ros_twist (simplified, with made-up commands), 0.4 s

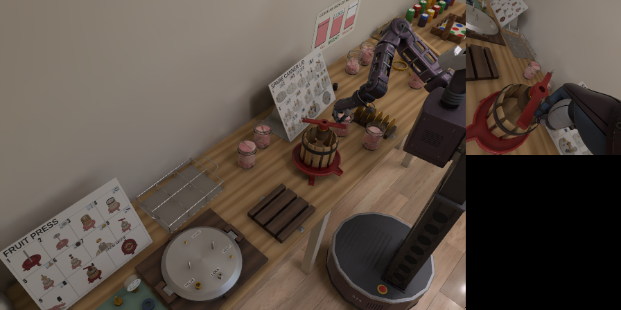R 379 80 262, 0 0 -100, 93 38 0, 0, tips 12 36 104, 20 43 105, 5 42 105, -8 34 54, -18 33 49. Base. Camera 9 1264 1331, 41 -54 -74, -79 -61 0

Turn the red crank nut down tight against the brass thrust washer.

twist: {linear: {x: 0.010, y: 0.190, z: -0.003}, angular: {x: 0.00, y: 0.00, z: 0.00}}
gripper: {position: 0.000}
thumb: {thumb_x: 0.001, thumb_y: -0.005, thumb_z: 0.001}
index: {index_x: 0.000, index_y: 0.000, index_z: 0.000}
middle: {middle_x: 0.001, middle_y: -0.002, middle_z: -0.002}
ring: {ring_x: 0.000, ring_y: 0.002, ring_z: -0.001}
little: {little_x: 0.001, little_y: 0.001, little_z: 0.000}
cmd_vel: {linear: {x: 0.000, y: 0.000}, angular: {z: 0.000}}
